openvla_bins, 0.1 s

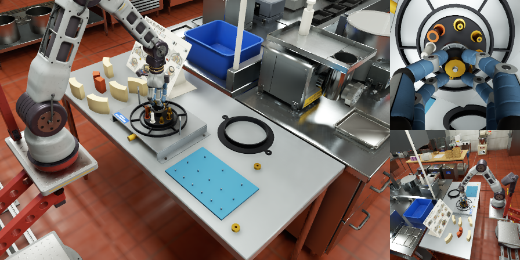R -160 -126 1476, -3 76 65, 25 -62 74, 18, tips 18 -17 147, 18 17 147, -18 17 146, -18 -17 146. Base. Camera 1012, 3 -76 -65

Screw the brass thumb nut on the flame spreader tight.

128 128 128 129 112 114 37 128 128 128 128 128 128 128 128 128 128 128 128 128 128 128
